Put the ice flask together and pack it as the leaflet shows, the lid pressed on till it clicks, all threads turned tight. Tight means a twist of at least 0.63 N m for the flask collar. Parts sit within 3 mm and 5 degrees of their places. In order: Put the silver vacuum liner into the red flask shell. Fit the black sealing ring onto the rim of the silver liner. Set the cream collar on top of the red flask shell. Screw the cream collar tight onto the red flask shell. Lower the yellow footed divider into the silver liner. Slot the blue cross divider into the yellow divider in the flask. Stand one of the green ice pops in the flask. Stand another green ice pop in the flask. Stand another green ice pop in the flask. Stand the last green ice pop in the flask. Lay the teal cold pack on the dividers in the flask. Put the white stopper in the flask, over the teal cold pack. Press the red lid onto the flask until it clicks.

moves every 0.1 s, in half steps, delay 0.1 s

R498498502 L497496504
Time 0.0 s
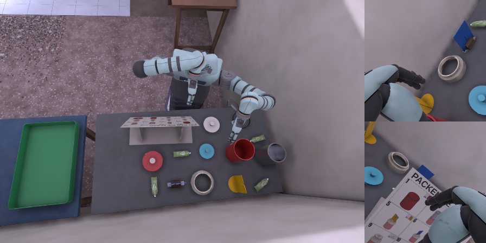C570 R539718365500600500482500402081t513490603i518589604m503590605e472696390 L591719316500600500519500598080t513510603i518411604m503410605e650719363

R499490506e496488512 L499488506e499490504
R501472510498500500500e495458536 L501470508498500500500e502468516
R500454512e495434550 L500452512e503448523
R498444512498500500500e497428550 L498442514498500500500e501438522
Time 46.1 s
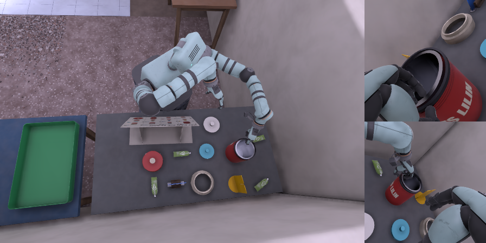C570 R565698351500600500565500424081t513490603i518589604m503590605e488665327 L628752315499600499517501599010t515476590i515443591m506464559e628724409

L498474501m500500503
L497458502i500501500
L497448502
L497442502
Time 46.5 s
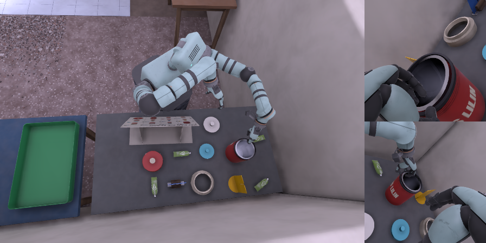C570 R565698351500600500565500424081t513490603i518589604m503590605e488664327 L628745315499600499517501599009t514476591i515445591m506464562e627720408

L497440502
L498444501
L498456501
L497474502
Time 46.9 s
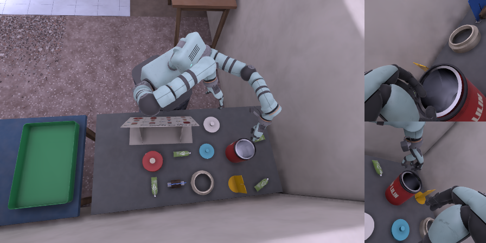C570 R565698351500600500565500424081t513490603i518589604m503590605e488664327 L628734315499600499517501598009t514476591i515445591m506464562e625714406

L497488502
hold
hold
L499500494498494501500
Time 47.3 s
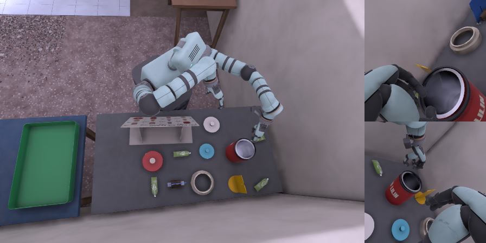C570 R565698351500600500565500424081t513490603i518589604m503590605e488665327 L628732315499600499517501598009t514476591i515445591m506464562e624713406

L502504483497486502500
L503508473496478500500
L501512465495472498500
L502514460494468497500
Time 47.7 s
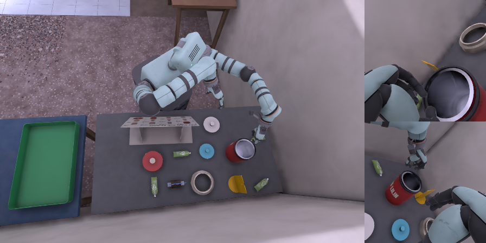C570 R565698351500600500565500424081t513490603i518589604m503590605e488665327 L629735309498600496502504600009t514476591i515445591m506464562e623714403

L504514459492466498500
L502514460492466498500e480496472
L502516458494464497500
L503516457494464497500
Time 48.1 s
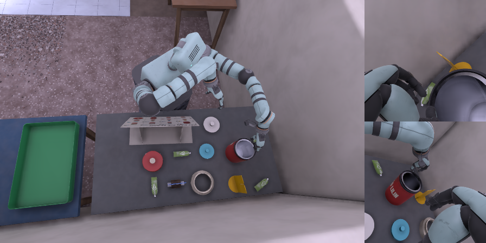C570 R565698351500600500565500424081t513490603i518589604m503590605e488665327 L630739299501600491475509596009t514476591i515445591m506464562e618713397

L504516459494466497500
L502516467494472497500
L501518474495476496500
L500522484496484497500
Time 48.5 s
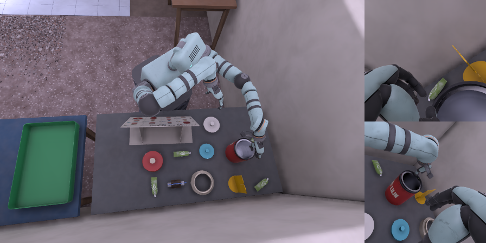C570 R564698350500600500565500424081t513490603i518589604m503590605e488665327 L631743290505599488455513588009t514476591i515445591m506464562e611714390

L499526494499492498500
L499528498499496498500
L498526501
L497518504
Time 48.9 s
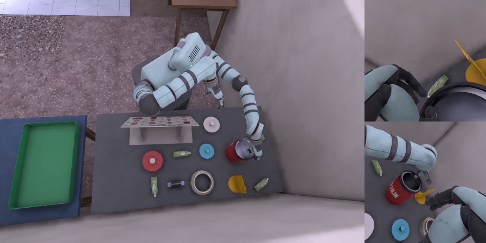C570 R565698351500600500565500424081t513490603i518589604m503590605e488665327 L631750289507599488451514586009t514476591i515445591m506464562e611717389

L499510503
L500504500
L500500500
L500500500
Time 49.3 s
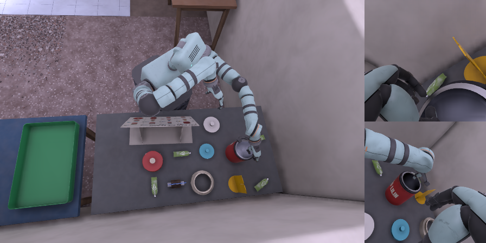C570 R564698351500600500565500424081t513490603i518589604m503590605e488665327 L632752288507599488451514586009t514476591i515445591m506464562e610718388

hold
L500498500
L500496500
L498478501
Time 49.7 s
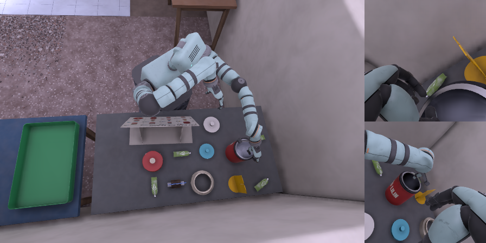C570 R565698351500600500565500424081t513490603i518589604m503590605e488665327 L632752288507599488451514586009t514476591i515445591m506464562e609718387

L497458502
L497440504
L497430504
L496442505
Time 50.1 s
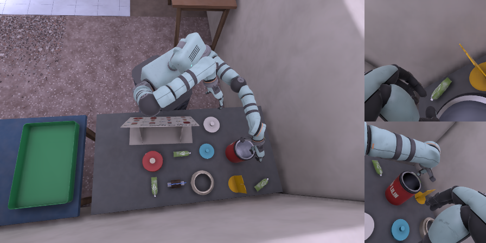C570 R564698351500600500565500424081t513490603i518589604m503590605e488665327 L632741287507599488451514586009t514476591i515445591m506464562e606713385

L496458505
L497476504
hold
hold
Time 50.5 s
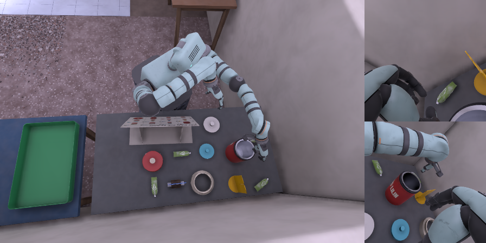C570 R564698350500600500565500424081t513490603i518589604m503590605e488665327 L632735287507599488451514586009t514476591i515445591m506464562e603711384

hold
L498496505
Li500500501
Lt500502503i499497505m499500504
Lt500511511i500486513m499496519
Lt499524514i502474513m499477537
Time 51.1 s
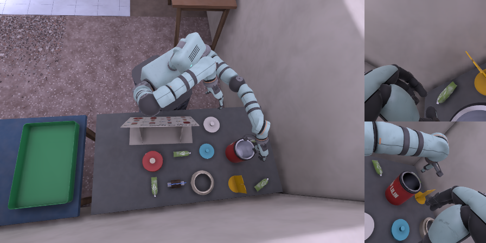C570 R564698351500600500565500424081t513490603i518589604m503590605e488665327 L632735287507599488451514586014t514479594i514441597m505464567e603711384

Lt500529510i505472508m500456539
Lt499525503i505480501m499452525
Lt499514498i504490498m502467507
Li502497499m501482499
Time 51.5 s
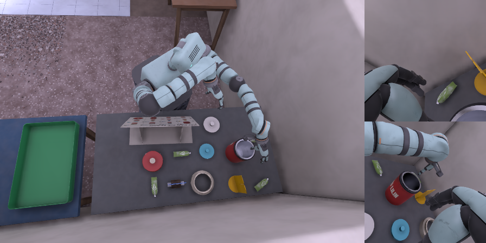C570 R564698350500600500565500424081t513490603i518589604m503590605e488665327 L632735287507599488451514586080t514508604i519411604m504418606e603711384

Lm501493499
hold
hold
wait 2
L497492523t500495501i501500500m500502500
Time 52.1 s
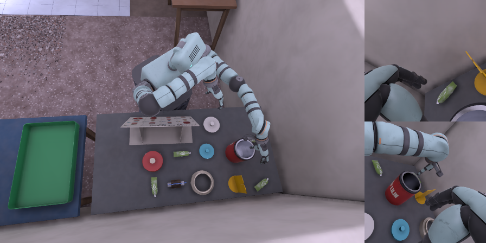C570 R564698350500600500565500424081t513490603i518589604m503590605e488665327 L632735287507599488451514586080t513510603i519414605m505411605e603711384

L494488542501498502500t500487501i500506500m500508500e550488543
L495484565504496503500t500483501i500510500m500513500
L493480582504494503500t499485501m500513501
L490476597504494503500t499486500i500509499m500512500
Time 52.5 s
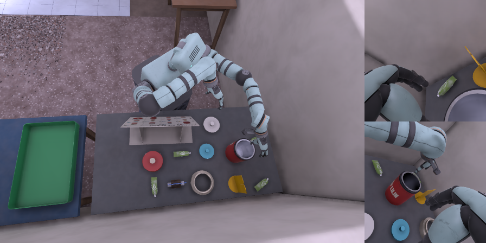C570 R565698351500600500565500424081t513490603i518589604m503590605e488665327 L631732300506599489449513585060t513495604i520423606m505422605e617707398

L491474606505494504500t500487500i500511500m500512500
L491474611507492505500t500488500i500512500m500512500
L489472612507492505500t500491500i500512500m500512500
L491472611506494503500t500498500i500510500m500507500
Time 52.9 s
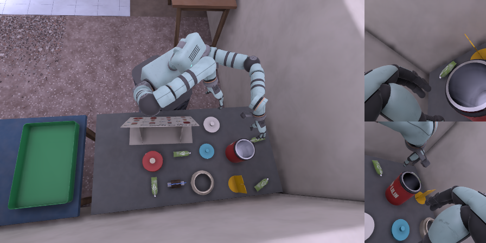C570 R565698351500600500565500424081t513490603i518589604m503590605e488665327 L629727323505600492444509582033t513482604i520436605m505436605e627701418

L491472611506494503500t500498500i500505500m500505500
L491472611507492505500t501500500i500501500m500501500
L490470609507492505500t500494499i500502499m500503499
L489470607506494503500t500501500i500501500m500501500
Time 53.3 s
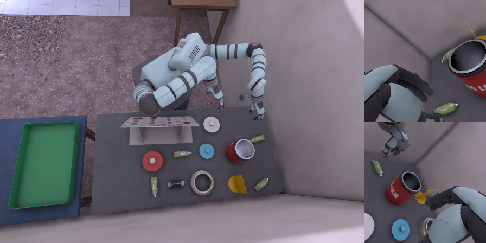C570 R565698351500600500565500424081t513490603i518589604m503590605e488665327 L628722347503600496439505579027t513480604i520441605m505440605e630697439

L490472604506494503500t500496499i500503499m500503499
L492476592505494504500t500501500i500501500m500501500
L492478576505494504500t500497500m500501500
L495484556t500492499i500502500m500503500
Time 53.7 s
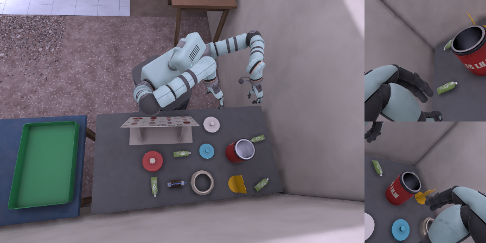C570 R565698351500600500565500424081t513490603i518589604m503590605e488665327 L626717368501600498436502577023t513478604i520443605m505443605e629695456

L496488537504498503500t501487497i500505499m500505498
L495492519503498501500t500502500i500499500m500499500
hold
Lt499509502
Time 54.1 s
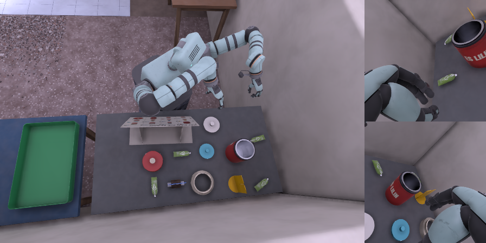C570 R565698351500600500565500424081t513490603i518589604m503590605e488665327 L626716373500600499435500576018t513474603i520444605m505444604e628695460

L498496501
hold
B500502495
B501505486
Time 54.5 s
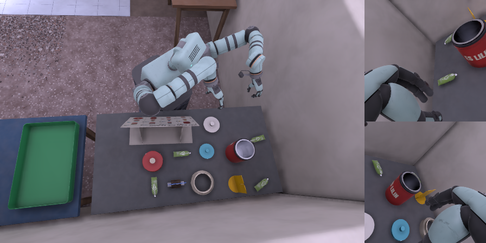C570 R564698350500600500565500424081t513490603i518589604m503590605e488665327 L626716372500600500435500576024t512479604i520442605m505442605e628695460

B502508475
B503511466
B504514457
B505517449
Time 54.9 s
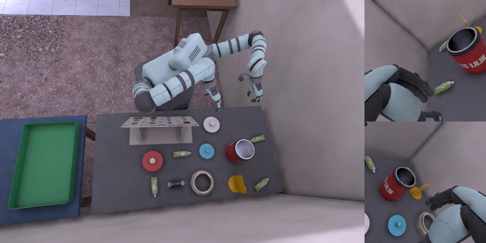C570 R561698346500600500557500418081t513490603i518589604m503590605e482665331 L624716362500600500443500582024t512479604i520442605m505442605e635695448

B505519442
B506521435
B507522430
B507524426
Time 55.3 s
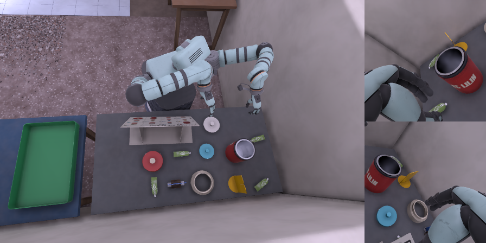C570 R552698340500600500540500408081t513490603i518589604m503590605e472665339 L618716342500600500461500592024t512479604i520442605m505442605e645695425

B508525423
B508525422
B508525423
B507525424
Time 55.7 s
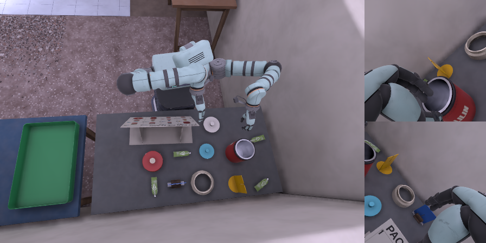C570 R541698333500600500517500401081t513490603i518589604m503590605e463665352 L605716320500600500484500599024t512479604i520442605m505442605e651695394

B507524426
L496496503 B507522430
B506521435
B505519441
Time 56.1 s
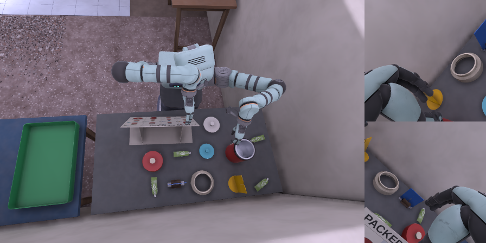C570 R529698330500600500495500400081t513490603i518589604m503590605e457665366 L588716304500600500506500600024t512479604i520442605m505442605e650695365

B505517448
B504514457
B503511466
B502508475
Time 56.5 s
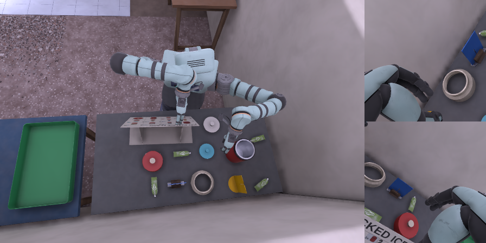C570 R521698330500600500481500402081t513490603i518589604m503590605e455665375 L577716295500600500520500598024t512479604i520442605m505442605e646695348

B501505485
hold
hold
hold
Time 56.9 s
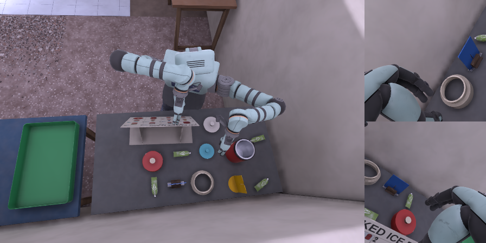C570 R520698330500600500478500402081t513490603i518589604m503590605e455665377 L574716294500600500522500598024t512479604i520442605m505442605e645695344

hold
hold
L495510489500490500500
L491526477500480500500
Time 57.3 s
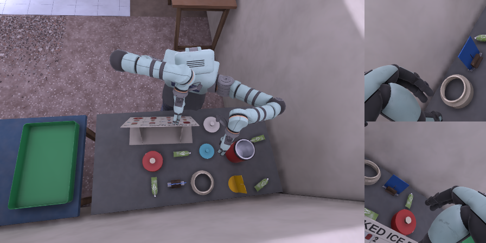C570 R520698330500600500478500402081t513490603i518589604m503590605e455665377 L574717293500600500519500598024t512479604i520442605m505442605e644695344

L486542464500470500500
L484556452500460500500
L479566441498452500500
L478574435498448500500
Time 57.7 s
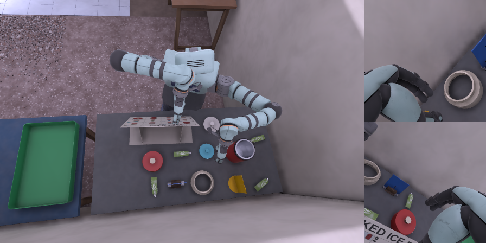C570 R520698330500600500478500402081t513490603i518589604m503590605e455665377 L571730282500600500490500599024t512479604i520442605m505442605e637696335

L478578433498446500500
L478578433498444500500
L478578435498444500500
L478574435498446500500
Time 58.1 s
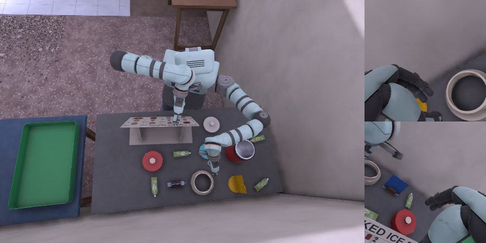C570 R520698330500600500478500402081t513490603i518589604m503590605e455665377 L566748266500600501450499587024t512479604i520442605m505442605e620700324

L481566443498452500500
L486554454498462500500
L488540466498472500500
L493524477498480500500
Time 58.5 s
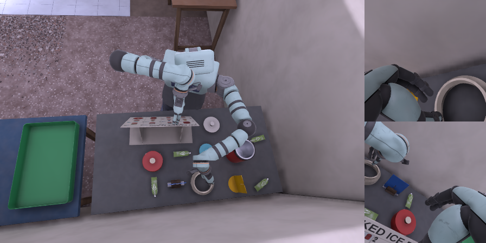C570 R520698330500600500478500402081t513490603i518589604m503590605e455665377 L563761255500600501426499568024t512479604i520442605m505442605e605707317

L497510492498490500500
L498500500
hold
hold
hold
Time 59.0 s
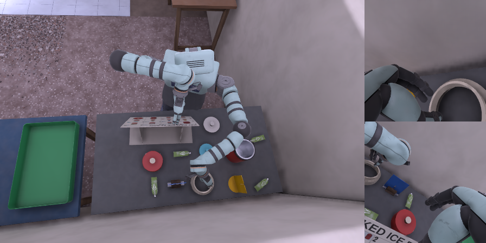C570 R520698330500600500478500402081t513490603i518589604m503590605e455665377 L562763253500600500423500564024t512479604i520442605m505442605e602708316

hold
L511508493
L522520485
L534532474500498500500
L542540467
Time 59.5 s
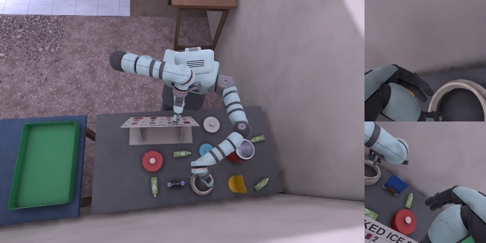C570 R520698330500600500478500402081t513490603i518589604m503590605e455665377 L566766250500600500423500564024t512479604i520442605m505442605e603712316

L542542467
L538540471
L527536481
L515530492
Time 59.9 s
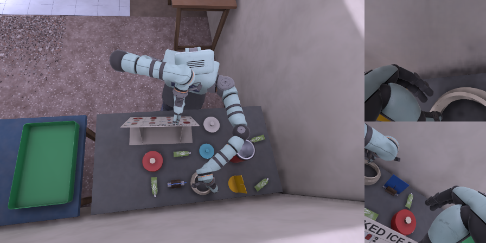C570 R520698330500600500478500402081t513490603i518589604m503590605e455665377 L575776243500600501423500564024t512479604i520442605m505442605e605719315

L506526499
L502524502
L500514502
hold
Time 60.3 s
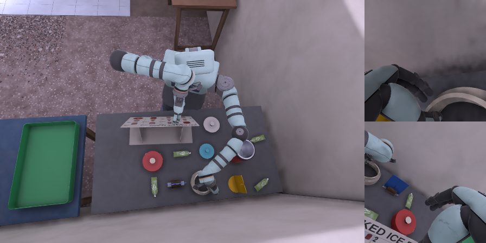C570 R520698330500600500478500402081t513490603i518589604m503590605e455665377 L576783242500600500423500564024t512479604i520442605m505442605e605722314

hold
Lt500497500i500501500m500502500
Lt500494500i500503500m500504500
hold
Lt500495500i500503500m500504500
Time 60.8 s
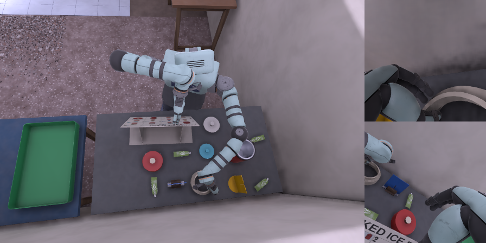C570 R520698330500600500478500402081t513490603i518589604m503590605e455665377 L576783242500600500423500564017t513475604i520444605m505445605e605722314

Lt500496500i500503500m500504500
Lt500496500i500503500m500504500
Lt500496500i500504500m500504500
Lt500496500m500504500
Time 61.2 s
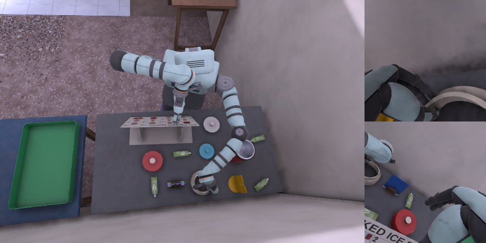C570 R520698330500600500478500402081t513490603i518589604m503590605e455665377 L576783242500600500423500564009t513470605i520448605m505450605e605722314

Lt500495500i500504500m500504500
Lt500501500i500504500m500504500
Lt500501500m500504500
Li500504500m500499500
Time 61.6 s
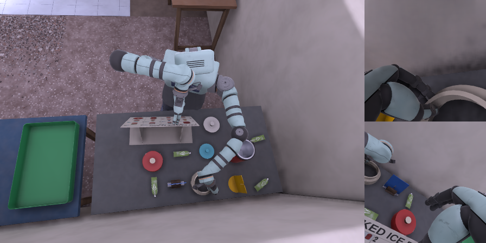C570 R520698330500600500478500402081t513490603i518589604m503590605e455665377 L576783242500600500423500564004t513469605i520452605m505453605e605722314

Li500504500m500499500
Li500504500
Lt500498500i500501500
Lt502484494i499506497m500507497
Lt503475489i498510495m499511494
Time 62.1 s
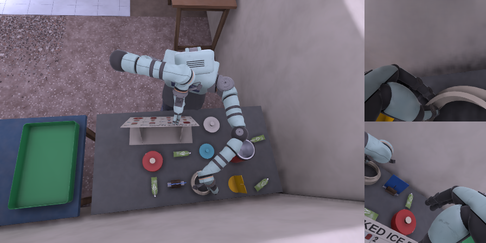C570 R520698330500600500478500402081t513490603i518589604m503590605e455665377 L576783242500600500423500564001t513468605i520455605m505454605e605722314

Lt502481492i498508496m500508496
Lt502479490i497511495m499509495
Lt503476487i496512494m500511494
Lt503474486i496514493m499512493
Lt504473486m499513493
